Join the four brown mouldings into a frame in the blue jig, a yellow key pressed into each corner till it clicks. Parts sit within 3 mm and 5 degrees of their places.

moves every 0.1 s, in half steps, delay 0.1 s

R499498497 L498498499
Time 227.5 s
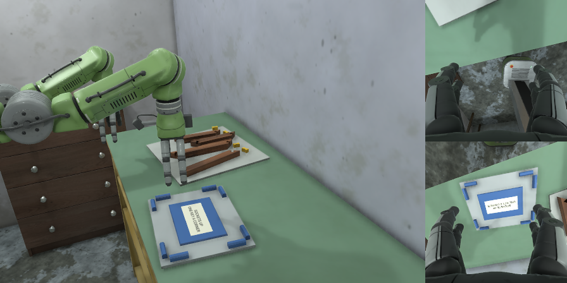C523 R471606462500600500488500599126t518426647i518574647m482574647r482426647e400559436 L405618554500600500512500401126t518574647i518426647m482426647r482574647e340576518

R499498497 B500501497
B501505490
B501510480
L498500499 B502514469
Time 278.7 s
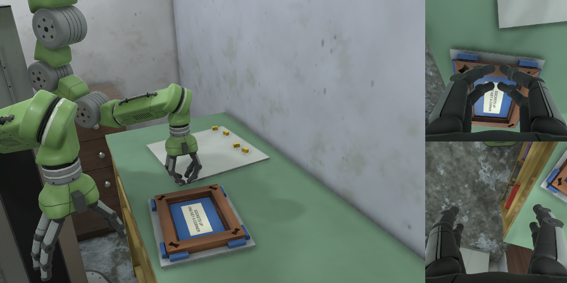C523 R435606387500600500573500569126t518426647i518574647m482574647r482426647e371558428 L473638501500600499594501535005t518512644i518491643m482491643r482509643e401588528

L531498605503494499500
L533498605502494501500
L533498605500492500500t500502501i500497501m500497501
L534498603501492498500
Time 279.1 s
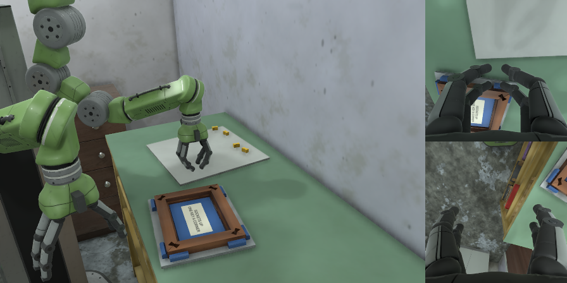C523 R435606387500600500573500569126t518426647i518574647m482574647r482426647e371558428 L481638527499600499591501541018t518517646i518483646m482484646r482517646e406588532

L534498603503494499500
L534498603503494499500
L533498605503492499500
L532498603503492499500
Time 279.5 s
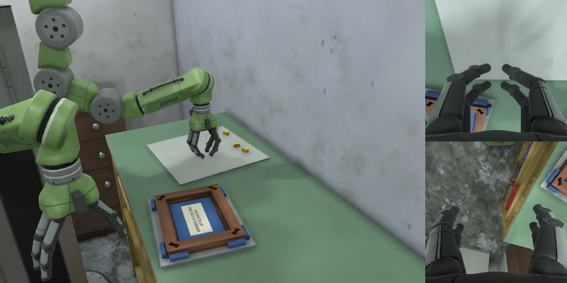C523 R435606387500600500573500569126t518426647i518574647m482574647r482426647e371558428 L488638546500600499589501545019t518518647i518483646m482483646r482517646e412588536

L534498603503494499500
L534498603503494499500
L533496605503492499500
L534496603501492498500
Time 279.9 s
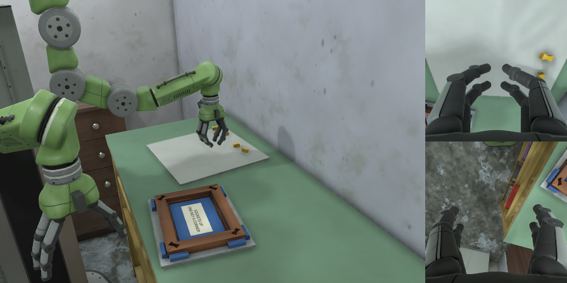C523 R435606387500600500573500569126t518426647i518574647m482574647r482426647e371558428 L496638571499600499587501550019t518518647i518483646m482483646r482517646e425585547

L534496603501494498500
L534498603503494499500
L534500602503492499500
L532508596503492499500
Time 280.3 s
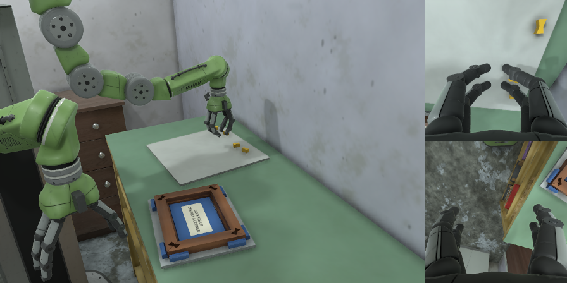C523 R435606387500600500573500569126t518426647i518574647m482574647r482426647e371558428 L502638590499600499584501554019t518518647i518483646m482483646r482517646e433580556

L529518587503494499500
L523522571503496497500
L518520554503496497500
L512516533
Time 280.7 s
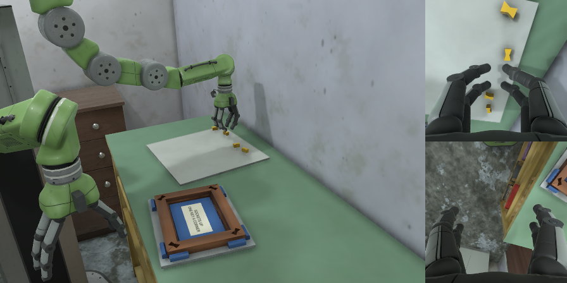C523 R435606387500600500573500569126t518426647i518574647m482574647r482426647e371558428 L508642609499600499582501558019t518518647i518483646m482483646r482517646e443572568

L507510517
L502506507501500498500
hold
hold
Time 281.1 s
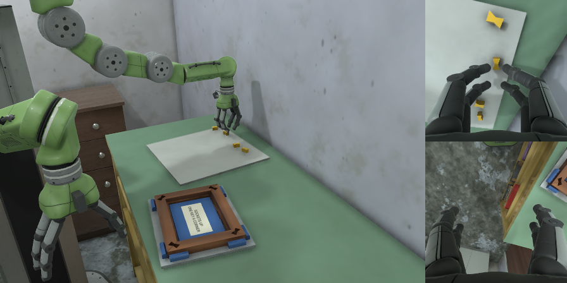C523 R435606387500600500573500569126t518426647i518574647m482574647r482426647e371558428 L510645614500600499581500559019t518518647i518483646m482483646r482517646e447567572

hold
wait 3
L497496497
hold
hold
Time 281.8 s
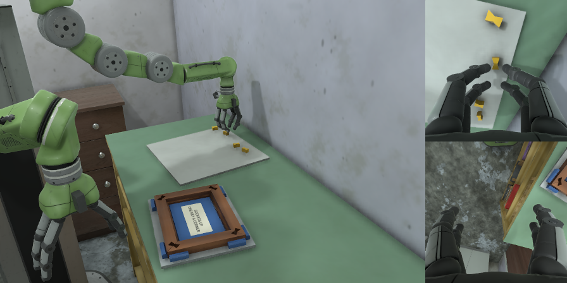C523 R435606387500600500573500569126t518426647i518574647m482574647r482426647e371558428 L510645614500600500581500559019t518518647i518483646m482483646r482517646e447567572

hold
L494508500e504484501
L494516500e505484504
L494520498
L496520499t500497500i500502500m500502500r500498500
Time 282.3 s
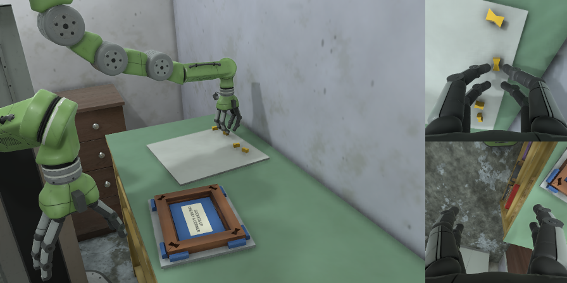C523 R435606387500600500573500569126t518426647i518574647m482574647r482426647e371557428 L510647614500600500581500559019t518518647i518483646m482483646r482517646e447566572

L498514499t500495500i500504500m500505500r500496500
L497508501t500495500r500496500
Lt500495500i500504500m500505500r500496500
Lt500495500i500504500m500505500r500496500
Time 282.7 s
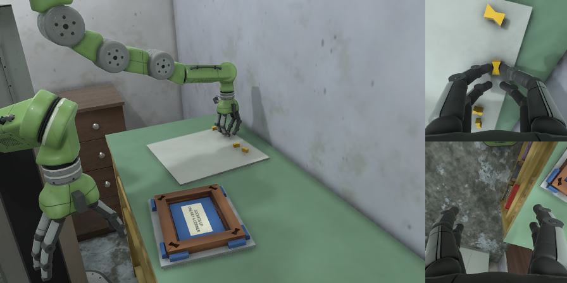C523 R435606387500600500573500569126t518426647i518574647m482574647r482426647e371558428 L510651614500600500581500558012t518513647i518486646m482486647r482514646e448565573

Lt500495500i500504500m500505500r500496500
Lt500497500i500501500m500505500r500496500
Lt500500499i500499500m500505500r500496500
Lm500504500r500495500
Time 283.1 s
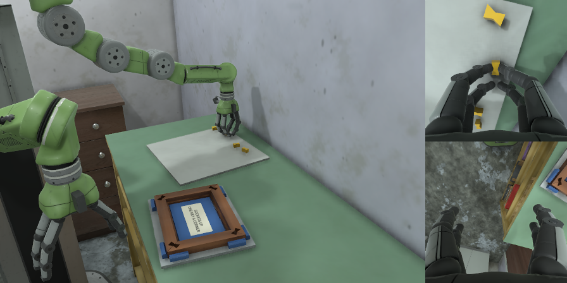C523 R435606387500600500573500569126t518426647i518574647m482574647r482426647e371558428 L510651614500600500581500559006t518509647i518488647m482492647r482510646e448565573

Lr500495500
L496498499t500490496i500514494m500512493r500488494
L496496499t500484493i500522490m500521488r500481489
L494490498
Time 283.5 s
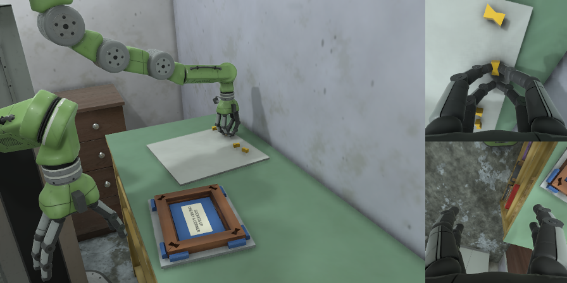C523 R435606387500600500573500569126t518426647i518574647m482574647r482426647e371558428 L510651614500600500581500559005t518509646i518488646m482494647r482506647e448565573

L494484498i500521490
L494476498r500482490
L497468497
L496464480500498500500
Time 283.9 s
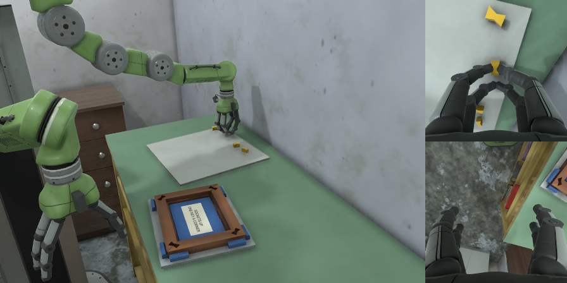C523 R435606387500600500573500569126t518426647i518574647m482574647r482426647e371558428 L510648614500600500581500559003t518507646i518489646m482495646r482506646e447566572

L494462460500496500500
L492462434500494500500t500485493i500522489m500522488r500480489e477532455
L490462415500492500500t500482490i500527486m500526484r500476485e477536448
L489476398499490502500t500479489i500530483m500529481r500472482
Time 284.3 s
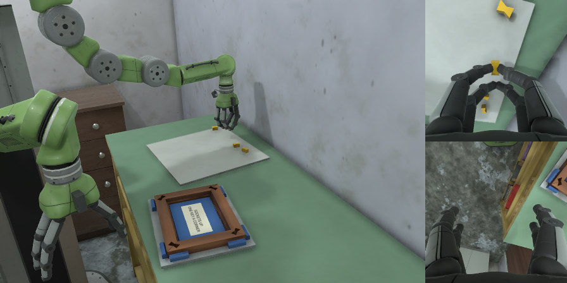C523 R435606387500600500573500569126t518426647i518574647m482574647r482426647e371557428 L509641606501600500579499561002t518507646i518489646m482495646r482506646e443571566

L490490388499488502500t500477486i500534479m500532477r500469478
L490500383497488501500t500474484i500537476m500536474r500466475
L491500384497488501500t500472482i500540473m500538471r500463472
L489500385497488501500i500540472
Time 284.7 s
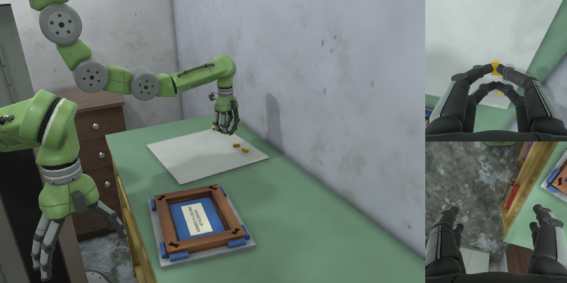C523 R435606387500600500573500569126t518426647i518574647m482574647r482426647e371557428 L508638584500600501574499567001t518506646i518489646m482496645r482505645e436578553

L490500383498488499500t500473482
L490500383498488499500
L489498385499488502500
L491498386499488502500
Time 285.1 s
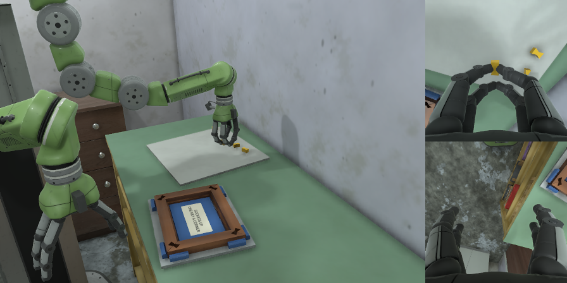C523 R435606387500600500573500569126t518426647i518574647m482574647r482426647e371557428 L506638559501600500568499573001t518506645i518489646m482496645r482505645e430581542

L491500386498488499500
L491500386498488499500
L489498385497488501500
L489498385497488501500
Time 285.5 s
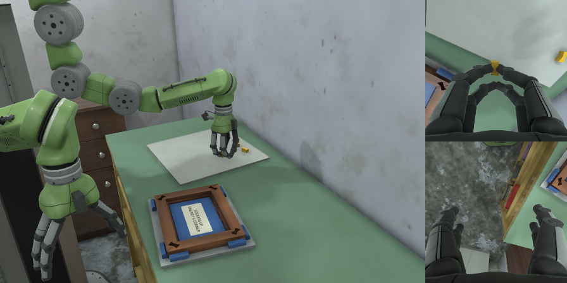C523 R435606387500600500573500569126t518426647i518574647m482574647r482426647e371557428 L505638535500600501561499579001t518506645i518489646m482496645r482505645e427581533

L490498388498488499500
L490498394498490499500t500475484i500537475m500535474r500466475
L491500405498490499500t500480488i500532481m500530480r500472481
L492506422498492499500t500480489i500530483m500529482r500473483
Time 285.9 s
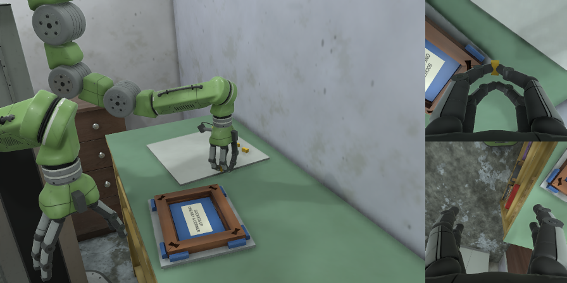C523 R435606387500600500573500569126t518426647i518574647m482574647r482426647e371557429 L503638511500600500554500584001t518506645i518489646m482496645r482505645e427580525

L494514439500494500500t500486493i500522489m500520488r500481489
L495516463500496500500t500488494i500520491m500518490r500483491
L497510478
L494506492
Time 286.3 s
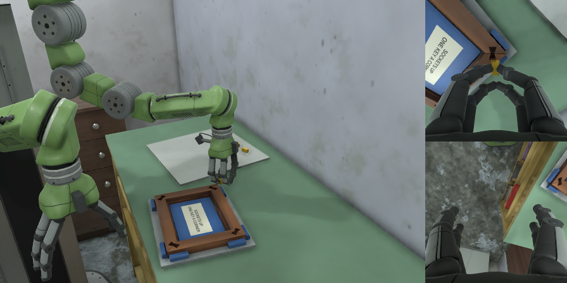C523 R435606387500600500573500569126t518426647i518574647m482574647r482426647e371557429 L503641498500600501550499586002t518507646i518489646m482496646r482506645e428579520

L497500497
hold
hold
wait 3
L497498501
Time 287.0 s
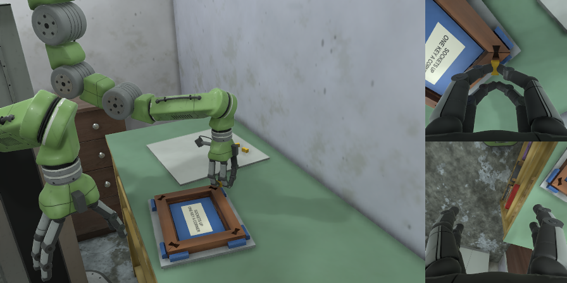C523 R435606387500600500573500569126t518426647i518574647m482574647r482426647e371557429 L502642496500600500550500587002t518507646i518489646m482496646r482506646e428579520

hold
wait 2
L487500508500498500500
L479504514
L474506515500498500500
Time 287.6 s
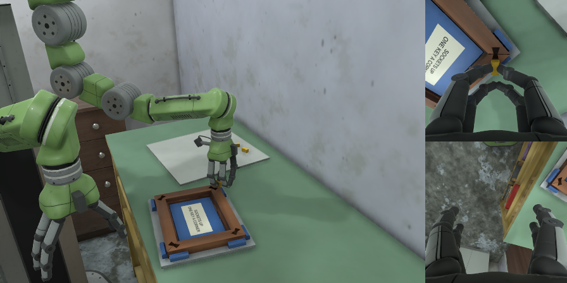C523 R435606387500600500573500569126t518426647i518574647m482574647r482426647e371557429 L501642498500600500549500587002t518507646i518489646m482496646r482506646e427580520

L477506512
L485506508
L492506504
L496506501
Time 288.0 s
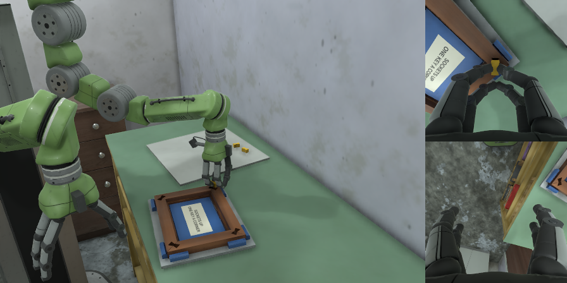C523 R435606387500600500573500569126t518426647i518574647m482574647r482426647e371557429 L498644500500600500549500587002t518507646i518489646m482496646r482506646e423582522

L497506501
L497504501
L497504501
L496504501
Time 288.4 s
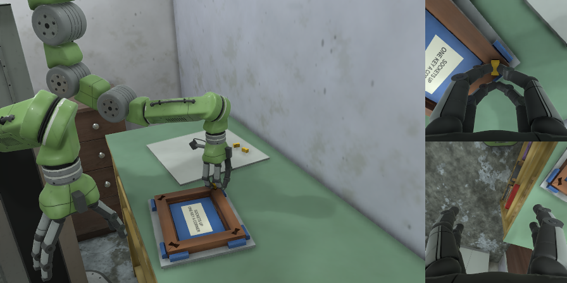C523 R435606387500600500573500569126t518426647i518574647m482574647r482426647e371557429 L498645500500600500549500587002t518507646i518489646m482496646r482506646e423582522

L496504499
hold
hold
Lt500489494i500517492m500516491r500485492
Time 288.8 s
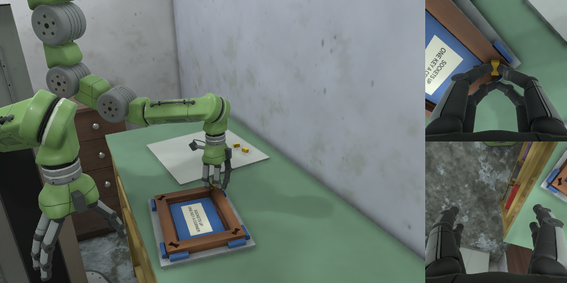C523 R435606387500600500573500569126t518426647i518574647m482574647r482426647e371557429 L497646500500600500549500587002t518507646i518489646m482496646r482506646e423582522

L497498501t500496499i500506498m500506498r500495498
L497496501t500501500i500499500m500499500r500501500
Lt500501500i500499500r500501500
L498494499t500502500i500498500m500498500r500501500
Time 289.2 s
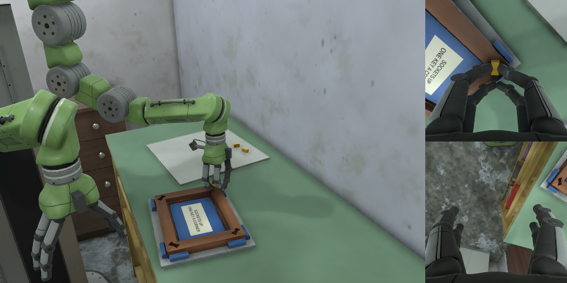C523 R435606387500600500573500569126t518426647i518574647m482574647r482426647e371557429 L498646500500600500549500587006t518509647i518487647m482494646r482508646e423582522

L498492499t500502500i500498500m500498500r500502500
L496488499t500504500i500496500m500497500r500503500
L494486498t500497500i500503500m500502500r500498500
L494488498t500495500i500505500m500504500r500496500
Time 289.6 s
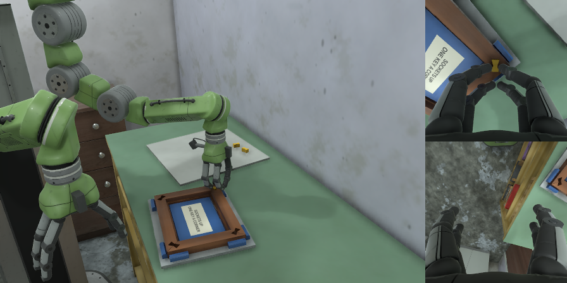C523 R435606387500600500573500569126t518426647i518574647m482574647r482426647e371557429 L497644499500600500549500587012t518512647i518484647m482492646r482510646e423582522

L496492499i500505500
Lt500496500i500505500r500496500
L498498499i500505500m500502500r500496500
L498502499t500498500i500505500
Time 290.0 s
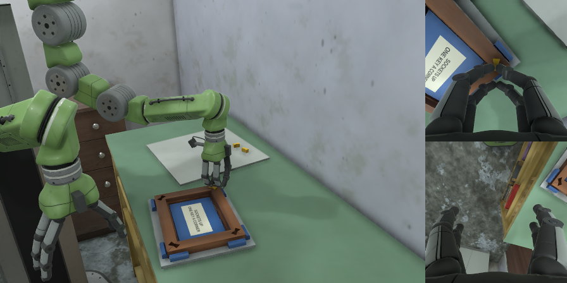C523 R435606387500600500573500569126t518426647i518574647m482574647r482426647e371557429 L497643499500600500549500587000t518505647i518490647m482494647r482507647e423582522

L498506499i500502499r500498499
L497508501t500487494i500517491m500519490r500481490
L497512501t500492497i500510496m500512495r500489495
L496516501t500496498i500505498m500507497r500494497
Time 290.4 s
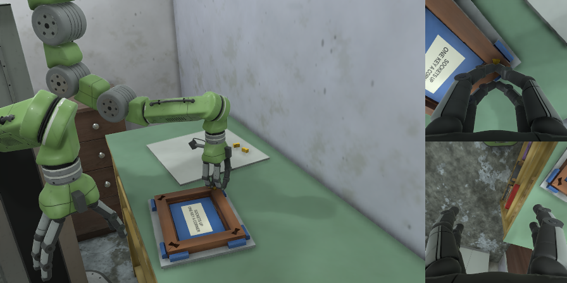C523 R435606387500600500573500569126t518426647i518574647m482574647r482426647e371557429 L497645499500600500549500587000t518504647i518493646m482495647r482506647e423582522

L496518501t500498498i500504498m500506497
L496522501t500493496i500512494m500513493r500487494
L496526501t500481490i500528485m500528483r500471483
L496530501499500502500t500472482i500540472m500540470r500459469
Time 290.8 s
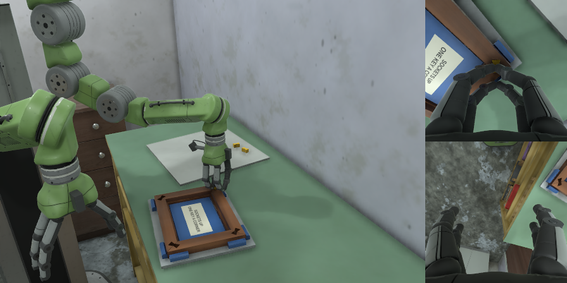C523 R434606387500600500573500569126t518426647i518574647m482574647r482426647e371557429 L498646499501600500549499587000t519503645i518492646m482496646r482506647e424582522

L496532501t500472481i500541471m500541468r500459468
hold
Lm500540469
hold
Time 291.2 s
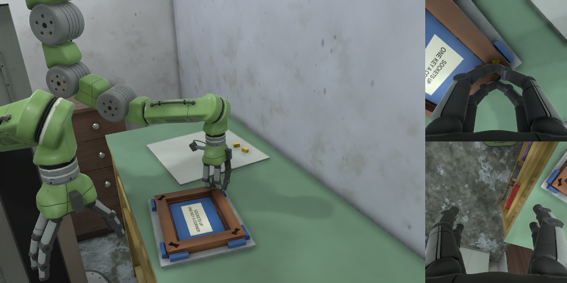C523 R434606387500600500573500569126t518426647i518574647m482574647r482426647e371557428 L498646499500600501549500587000t519503645i518492645m482496646r482505646e425582521

hold
L495518503
L495504503t500473482i500540472m500539470r500460470
L496492501t500481488i500530481m500529480r500470479
L496480505499498497500t500499497i500509495m500506495r500492494
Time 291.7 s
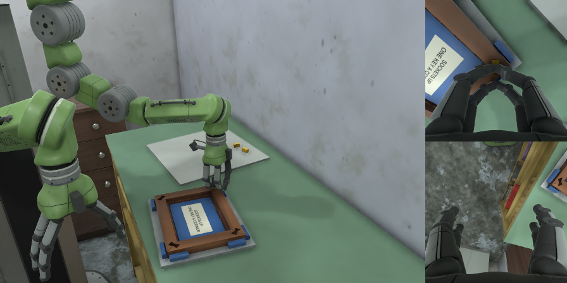C523 R435607387500600500573500569126t518426647i518574647m482574647r482426647e371557428 L498646499499600501549500587000t519503645i518492646m482496646r482505646e424582521

L500466519499494497500t500513501i500492500m500489500r500510500
L504460539499490497500t500514502i500490501m500487501r500512501
L512466561500484500500
L518476580500478500500
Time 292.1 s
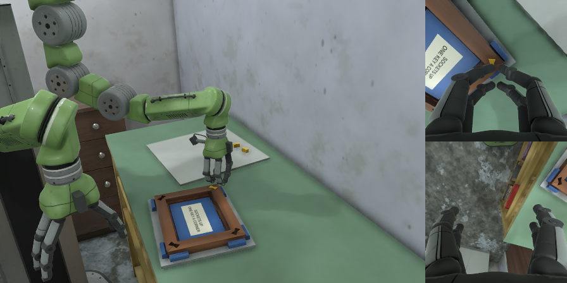C523 R435606387500600500573500569126t518426647i518574647m482574647r482426647e371557429 L499640504500600500545500589013t519515646i518486646m482487646r482514646e424580524

L524488596500474500500
L527496605500472500500
L528498608502472501500
L528498610502472501500
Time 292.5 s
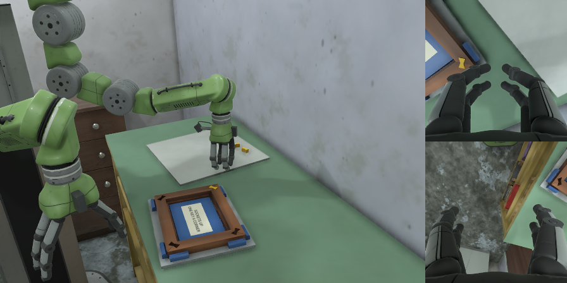C523 R435606387500600500573500569126t518426647i518574647m482574647r482426647e371557429 L503638522500600499529501596019t519517647i518483647m482483647r482517647e426579529

L526498609501470498500
L526498609501470498500
L524498607503472499500
L526496607503472499500
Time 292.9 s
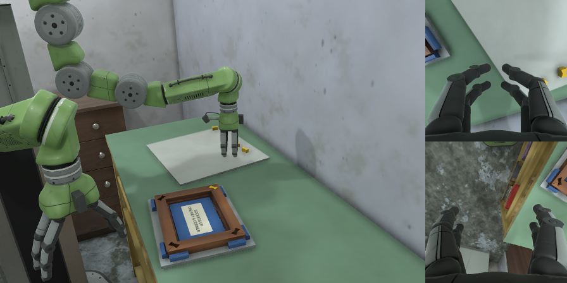C523 R435606387500600500573500569126t518426647i518574647m482574647r482426647e371557429 L510638545500600499508501600019t519517647i518483647m482483647r482517647e433576537

L526498607501470498500
L526500607503470499500
Re503496499 L524508600502474501500e545482548
Re503494499 L521518591503476499500e543482548
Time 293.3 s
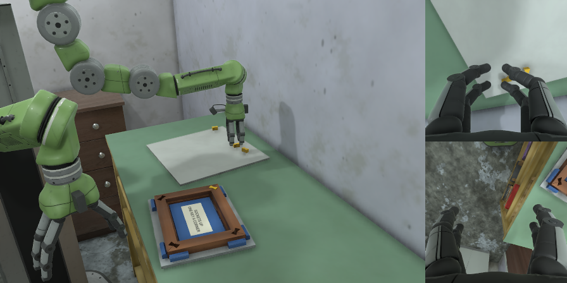C523 R435606387500600500573500569126t518426647i518574647m482574647r482426647e371557428 L516638568500600499487501599019t519517647i518483647m482483647r482517647e441572548

L516524573501480498500
L513520557501484498500
L507516536503490499500
L502512520
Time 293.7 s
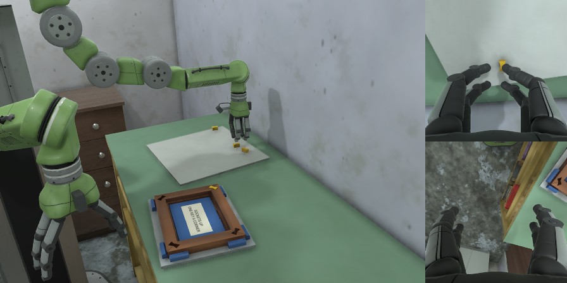C523 R435606387500600500573500569126t518426647i518574647m482574647r482426647e371556428 L520643585499600499472501596019t519517647i518483647m482483647r482517647e449567557

L500506506501498498500
hold
hold
hold
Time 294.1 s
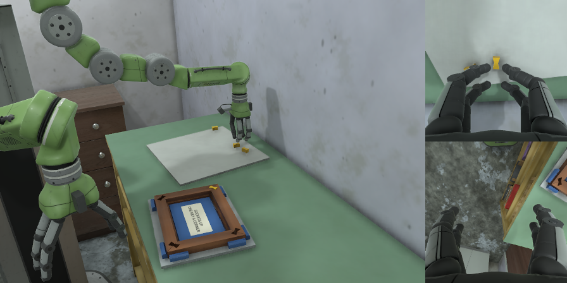C523 R435606387500600500573500569126t518426647i518574647m482574647r482426647e371556428 L521645587500600500469500595019t519517647i518483647m482483647r482517647e451566559

L496498501
hold
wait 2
L496506499
L496516499
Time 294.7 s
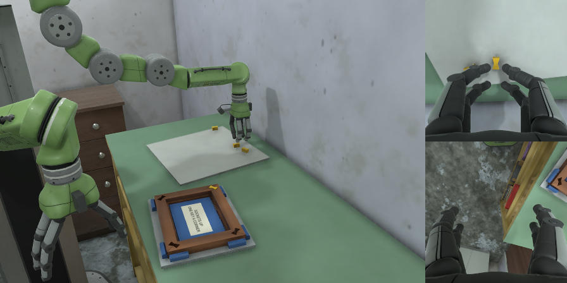C523 R435606387500600500573500569126t518426647i518574647m482574647r482426647e371556428 L521645587500600500470500595019t519517647i518483647m482483647r482517647e450567559

L498522499
L498522499t500496500i500503500m500503500r500497500
L496516499t500494500i500505500m500505500r500495500
L496508499t500494500i500505500m500505500r500494500
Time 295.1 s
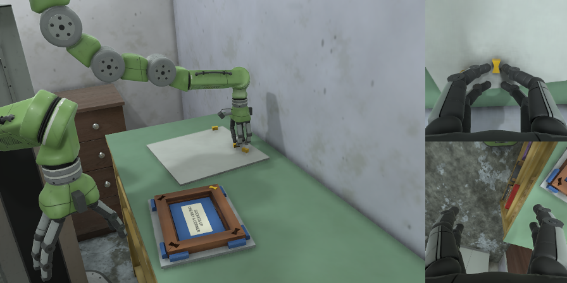C523 R435606387500600500573500569126t518426647i518574647m482574647r482426647e371556428 L521650587500600500470500595016t519515647i518484647m482484647r482516647e452567559

Lt500494500i500505500m500505500r500494500
L496498501t500494500i500505500m500505500r500494500
Lt500494500i500505500m500506500r500494500
Lt500500499i500500499m500506500r500494500
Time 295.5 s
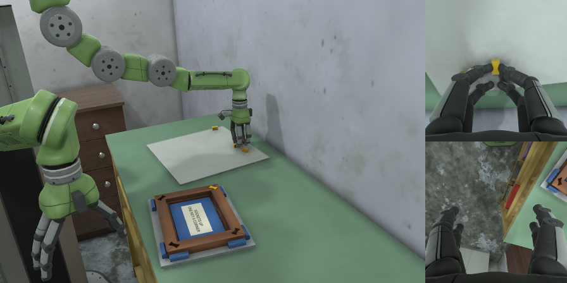C523 R435606387500600500573500569126t518426647i518574647m482574647r482426647e371556428 L521651587500600500470500595005t519509648i518488647m482490647r482509647e452567559

L496500499t500497498i500504498m500502499r500498499
Lt500485493i500520491m500516491r500483491
Lt500475486i500534480m500531479r500469479
Lt500469480i500543470m500538471r500461470
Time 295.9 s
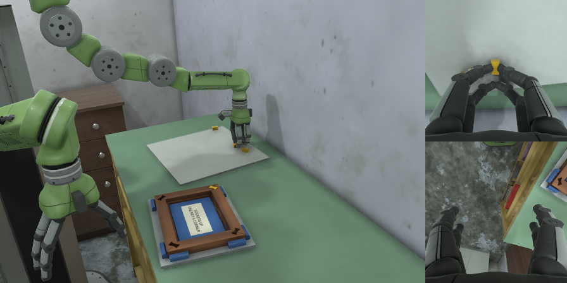C523 R435606387500600500573500569126t518426647i518574647m482574647r482426647e371556428 L521651587500600500470500595003t519507647i518489647m482494646r482505646e452567559

L496496499r500463471
L496490499
L496482499
L496474499
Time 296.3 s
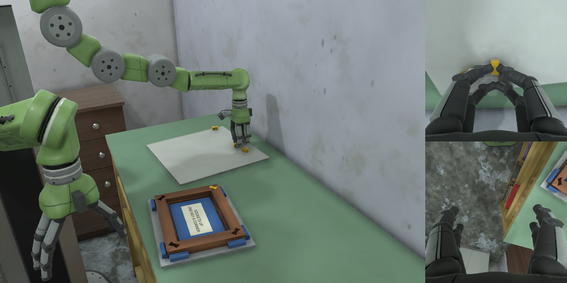C523 R435606387500600500573500569126t518426647i518574647m482574647r482426647e371556428 L521650587500600500470500595001t519506646i518489646m482495645r482504645e452567559

L497468497
L495464482500498500500
L494462460502494501500
L492460434500490500500
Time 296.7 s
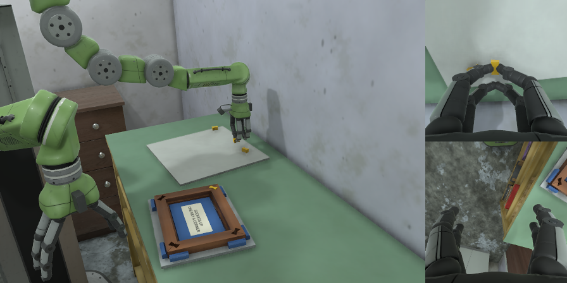C523 R435606387500600500573500569126t518426647i518574647m482574647r482426647e371556428 L521644585500600500468500595001t519506646i518489646m482495645r482504645e450567557

L492462415500486500500
L491476398499484502500
L490490388499482502500
Re503496499 L490498383498482499500e484516446
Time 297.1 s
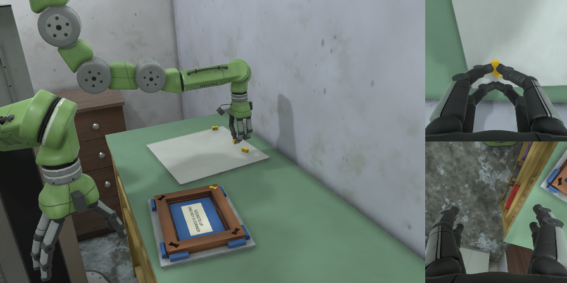C523 R435606387500600500573500569126t518426647i518574647m482574647r482426647e371556428 L520638566500600501459499591001t519506646i518489646m482495645r482504645e445569548

L491500384498482499500e485514449
Re503506499 L491498386497482501500
L489498385499482502500
L490498383500482500500
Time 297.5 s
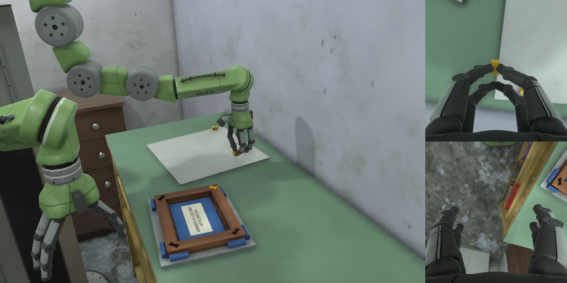C523 R435606387500600500573500569126t518426647i518574647m482574647r482426647e371556429 L518638541500600500447500585001t519506646i518489646m482495645r482504645e441571537

L490498383498482499500
L491498386498480499500
L491498386498480499500
L491498386498482499500
